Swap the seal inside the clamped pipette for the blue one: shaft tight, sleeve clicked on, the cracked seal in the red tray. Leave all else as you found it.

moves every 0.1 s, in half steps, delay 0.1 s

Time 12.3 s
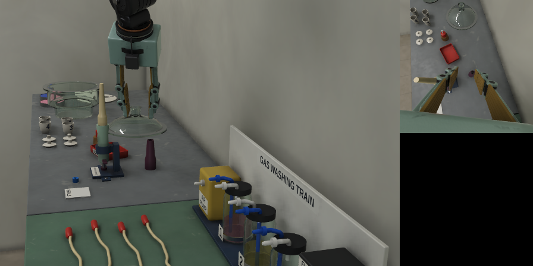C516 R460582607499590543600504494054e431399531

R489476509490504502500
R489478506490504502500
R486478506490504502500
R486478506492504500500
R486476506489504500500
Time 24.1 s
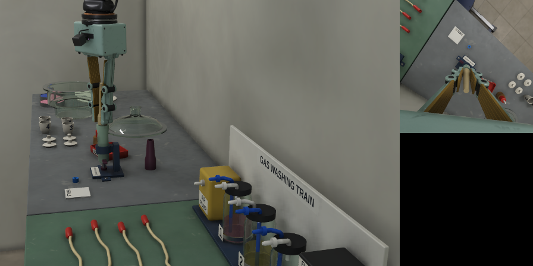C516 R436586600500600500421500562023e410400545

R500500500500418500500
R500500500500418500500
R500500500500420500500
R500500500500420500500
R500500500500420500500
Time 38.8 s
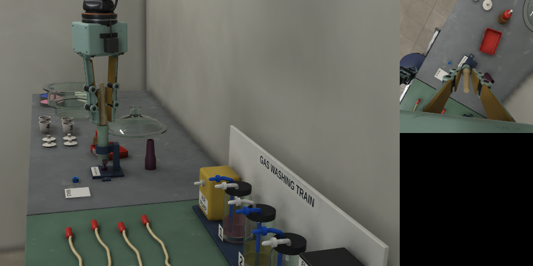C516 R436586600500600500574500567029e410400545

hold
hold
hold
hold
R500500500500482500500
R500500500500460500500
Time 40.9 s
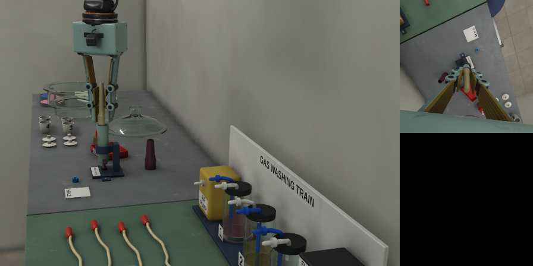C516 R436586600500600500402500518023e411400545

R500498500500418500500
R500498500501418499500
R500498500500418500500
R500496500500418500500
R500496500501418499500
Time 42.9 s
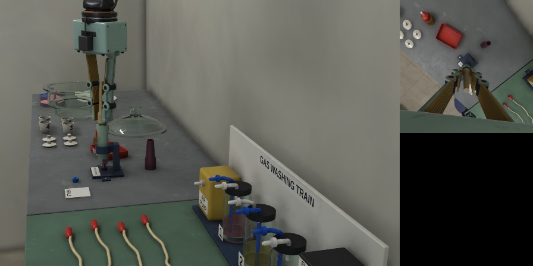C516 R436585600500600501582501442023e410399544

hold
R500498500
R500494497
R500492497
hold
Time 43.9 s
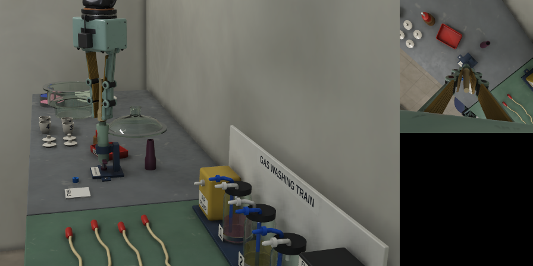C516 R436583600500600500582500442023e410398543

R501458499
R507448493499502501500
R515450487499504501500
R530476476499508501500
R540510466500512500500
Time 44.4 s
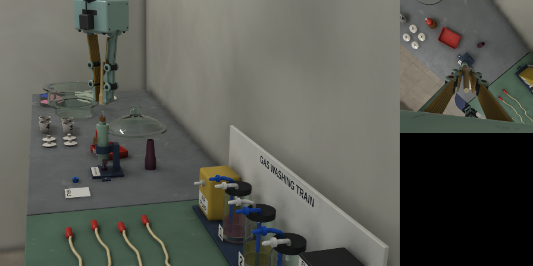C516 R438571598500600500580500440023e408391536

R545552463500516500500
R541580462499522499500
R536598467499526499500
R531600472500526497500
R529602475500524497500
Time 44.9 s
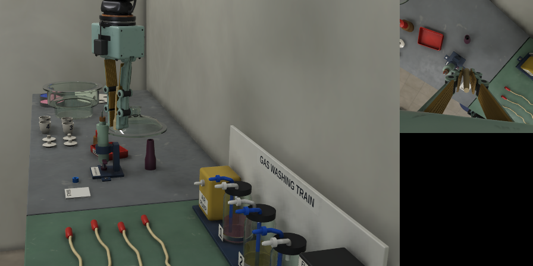C516 R449589588498600500567501426023e420399539

R526602475500524497500
R526596475500522497500
R523584478503516497500
R518562484503510497500
R511538488500506497500
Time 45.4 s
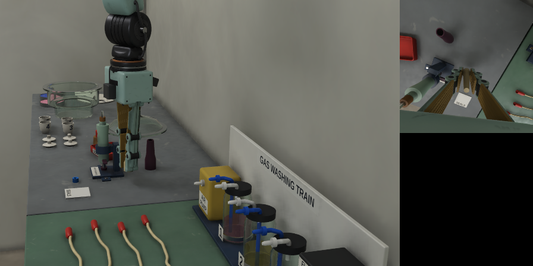C516 R456614582499600500552500415023e434417549

R504514496
hold
R500500500
R500500500
R500502500
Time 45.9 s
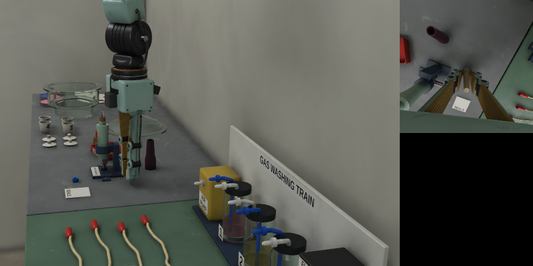C516 R457618581500600500551500414023e436421550

R500508500
R500518500
R500520500
R500516500
R500510500
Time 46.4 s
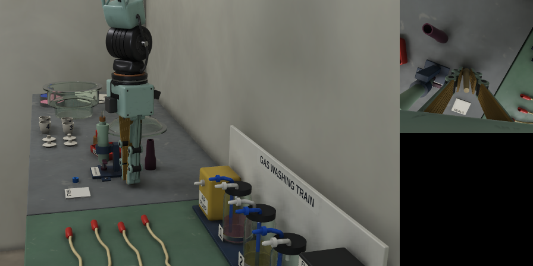C516 R457621581500600500551500414023e437424552

hold
hold
R500500500
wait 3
R500500500500500500522
hold
hold
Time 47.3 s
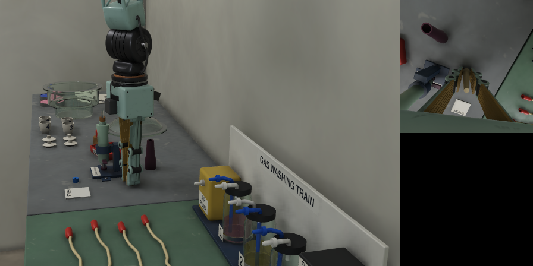C516 R457622581500600500551500414024e437424552

hold
hold
hold
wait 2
R500486500
R500470500
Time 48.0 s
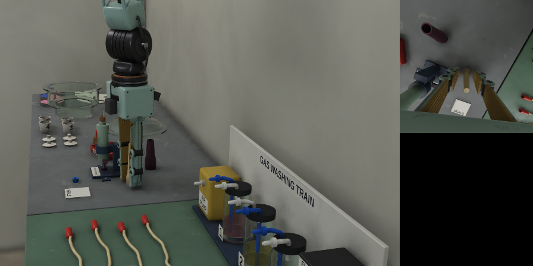C516 R457621581500600500551500414046e437424552

R499442499
R500424500
R500422500501500499500
R500434500503500497500
R496440502505502491500
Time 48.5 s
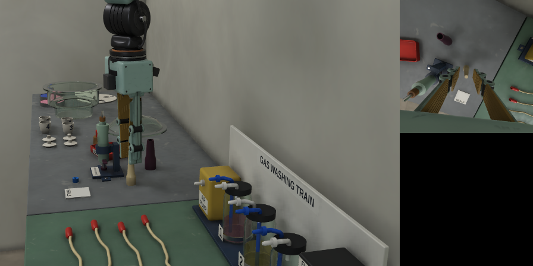C516 R457604581501600501551500414046e432412545

R493436502505502486500
R492440503506502484500
R493452505506502484500
R492464503507502487500
R490472505505500488500
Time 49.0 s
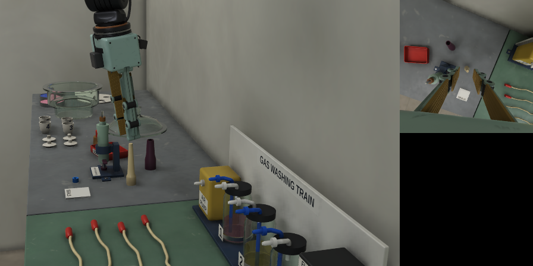C516 R455589582514599508549500413046e421398537

R493476505504500490500
R492480503502502491500
R490478502502502491500
R492478503504502490500
R490480502504500490500
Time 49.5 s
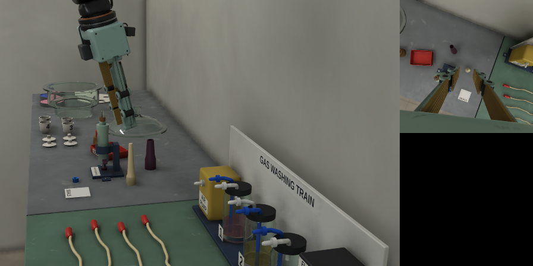C516 R453583583523597512548499413046e413392534

R489480503504500490500
R489476506507502490500
R485474508507502487500
R482470508508502483488
R475466509509502481500
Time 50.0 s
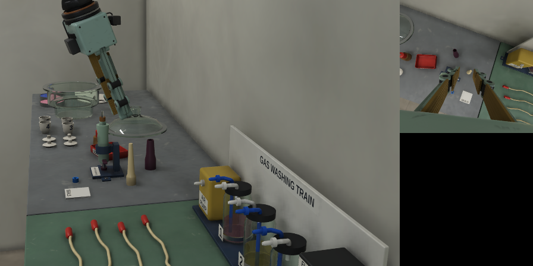C516 R450576584533593517548499412046e405388532

R467462513512502478500
R453466519514504473500
R440472529516504468500
R435494535516504468500
R436522536514504470500
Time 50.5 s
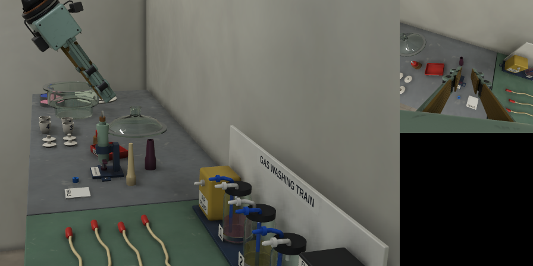C516 R437567590554580527545500411034e387385535

R456546536512502473500
R483558530509502478500
R511558524507502487500
R525550517
R526534510
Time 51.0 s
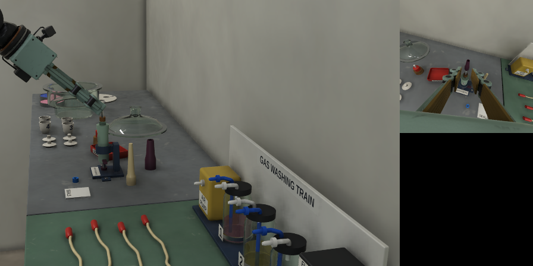C516 R432580598568566532543500410034e373405559

R517522508
R507510504
R503504500
hold
hold
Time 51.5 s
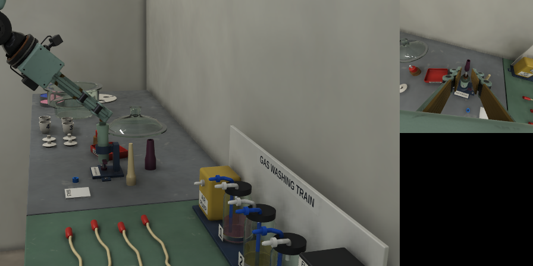C516 R435584599568566532543500410034e377410564

R499500499500498500476
hold
R500500500500500500500
hold
hold
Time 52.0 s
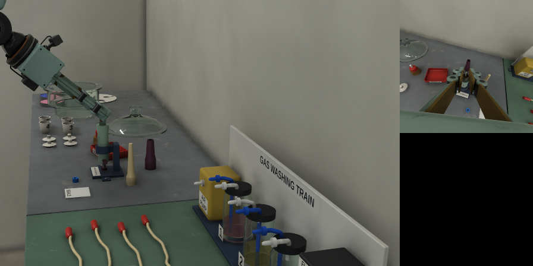C516 R435584599567566533544500410015e377410564

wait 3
R500492500
R500482500
R500472500
R500466500
R500456500
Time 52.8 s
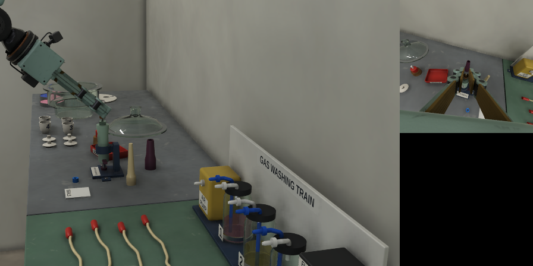C516 R435581599567566533544500410015e377407562

R499448501
R496446519
R497458541500498500500
R498490567500494500500
R496520581501492499500
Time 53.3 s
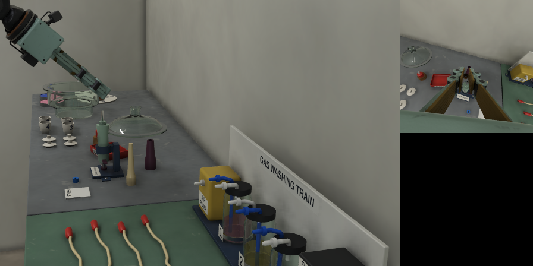C516 R434569603567566533544500410015e375397552

R495554582501490499500
R494576574503488500500
R497590565504484501500
R497596560504484501500
R496600554503484500500
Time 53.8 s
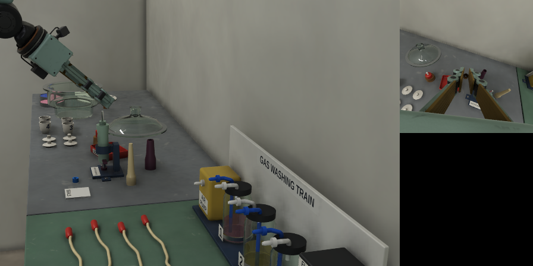C516 R433583624565566537551499414015e376412566

R496600551501486501500
R496596548501488501500
R496586543501490501500
R497564533
R498540523503494503500
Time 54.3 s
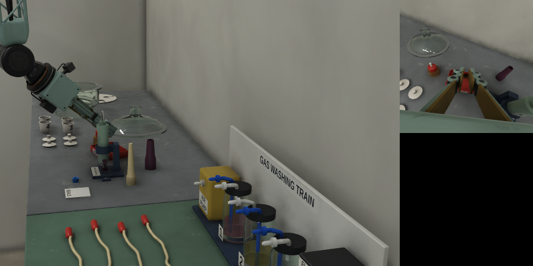C516 R433608638561566544559499419015e378436582

R499518510
R499506501500498503500
R499500499
hold
R500504500
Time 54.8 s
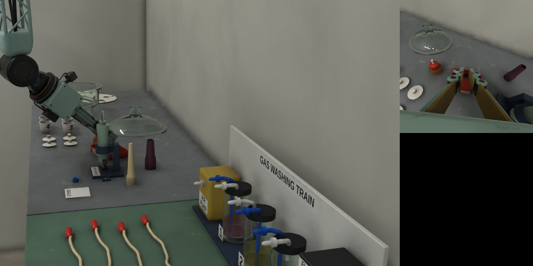C516 R432613641560566546561500421015e380440584

R500510500
R500520500
R500526500
R500526500
R500522500
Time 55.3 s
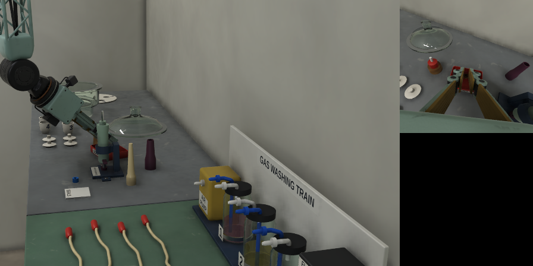C516 R432617641560566545561500420015e380444586

R500516500
hold
R500502500
hold
hold
R500500500500500500510
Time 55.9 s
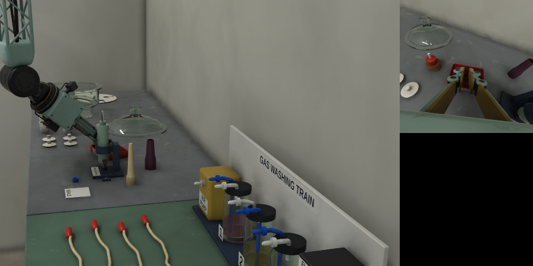C516 R432620641560566546561500421015e380447587

hold
hold
hold
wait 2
R500490500
R499476499
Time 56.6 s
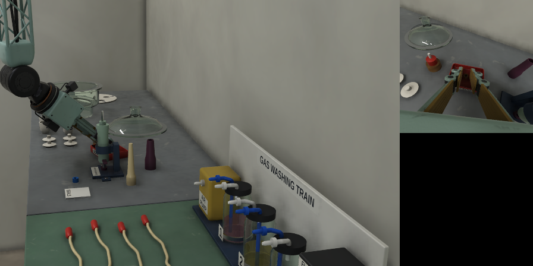C516 R432620641560566545561500421025e380447587

R495466493
R490462485500502500500
R480452468500506500500
R473442450499510501500
R470444429499516501500
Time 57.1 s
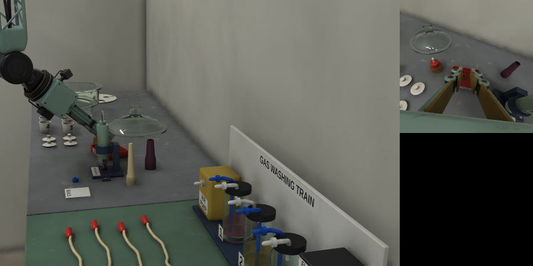C516 R428608634560567544558501419025e376434581

R471456416497520500509
R471474408496524502500
R472492403496524502500
R474510402496522502500
R475522403496518499500
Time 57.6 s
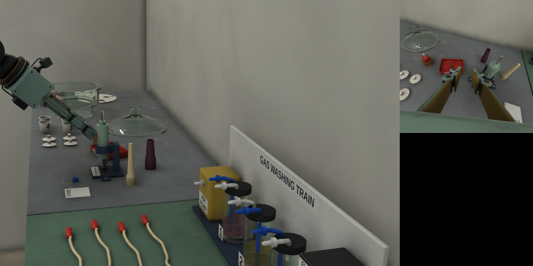C516 R421601612565568533544502410034e367426576

R478534403496514499500
R479542407
R481540414
R484536423
R489524444
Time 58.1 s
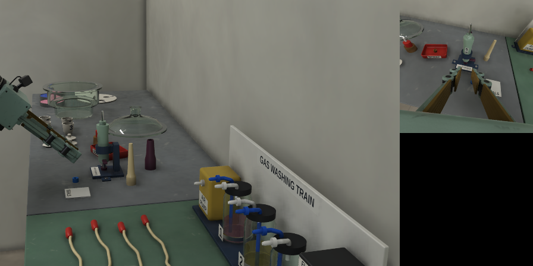C516 R415610588567568529538501408034e359434582

R493514466
R497506483
hold
hold
hold
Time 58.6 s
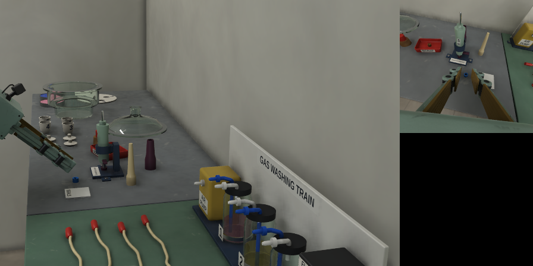C516 R414613581567569528538500407034e356440585

R506510503
R513522504
R520532505
R521534506
R519528504
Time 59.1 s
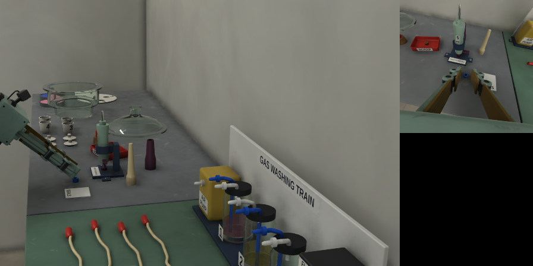C516 R417618582568569527537500407034e359444587

R511518502
R504508501
hold
hold
hold
R499500501500500500488
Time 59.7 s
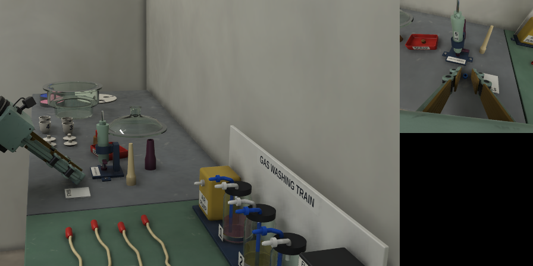C516 R419621583567569527537500407034e362449589

R499500504500500500476
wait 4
R500500500500500500494
hold
hold
R500488500
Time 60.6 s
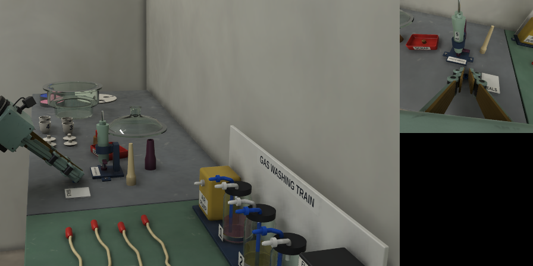C516 R419621583567569527537500407015e362449589

R500474500
R500452506500502500500
R503432514
R508414521500504500500
R512408525
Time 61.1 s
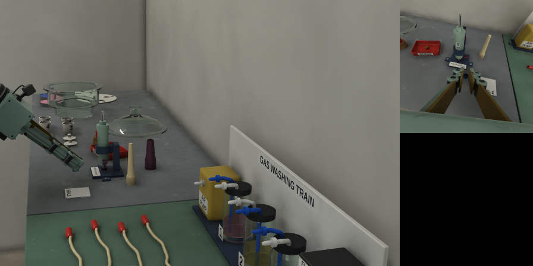C516 R419612585568569527537500407015e362437584

R517406529500504500500
R520408532
R525412534500504500500
R533418536
R544430535501502499500
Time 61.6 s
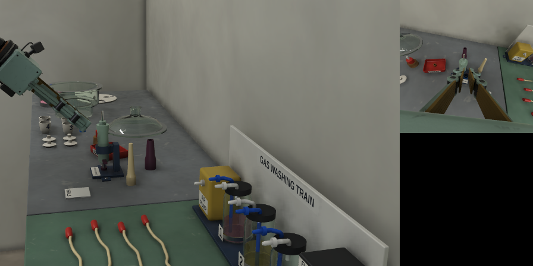C516 R424587592568570524534500406015e367410565

R549448532
R542470525
R529488513501500496500
R514496505
hold
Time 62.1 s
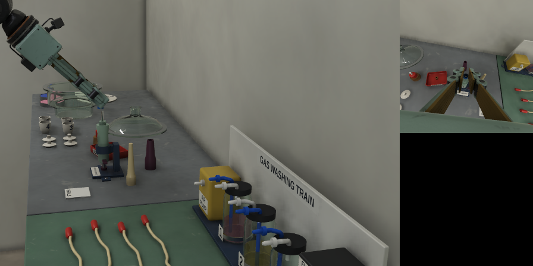C516 R435575599568570523532500405015e374400555

hold
hold
R500504500
R499508501
R499512501
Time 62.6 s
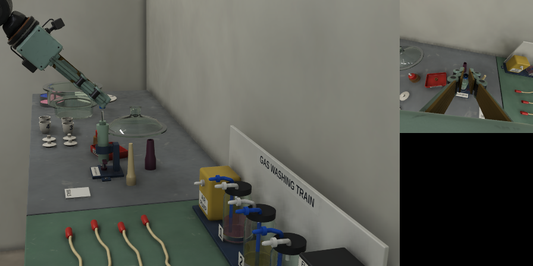C516 R435575600569569524533500405015e374401556

R500514500
R500518500
R500522500
R500526500
R500524500
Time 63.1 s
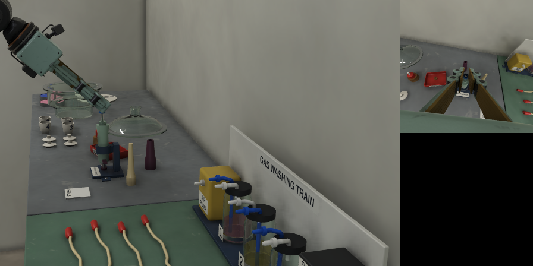C516 R435579600569568524532500405015e374405560

R500522500
R500520500
R500518500
R500514500
R500510500
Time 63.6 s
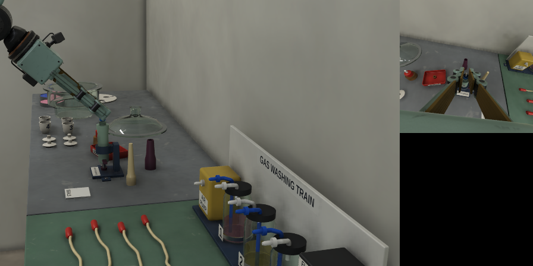C516 R435584600569568524532500405015e375409563

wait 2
R501504499
R501502499500500503519
hold
R500502500
hold
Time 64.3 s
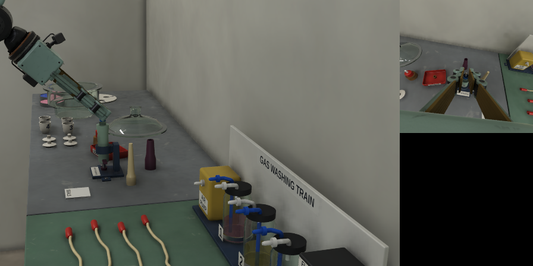C516 R435584600569569524533501405016e375409563

hold
hold
hold
hold
R500486500
R501470499497498503500
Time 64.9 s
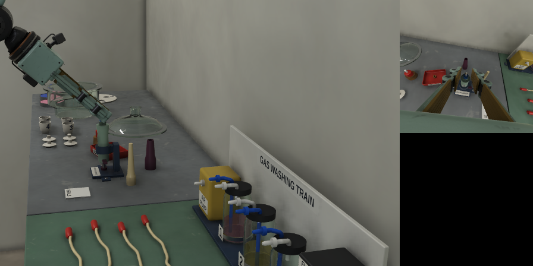C516 R435584600569569524532500405035e375409563

R507452493493496513500
R518444487488492522511
R530450476484490529500
R536468470484488532500
R537490472486488530500
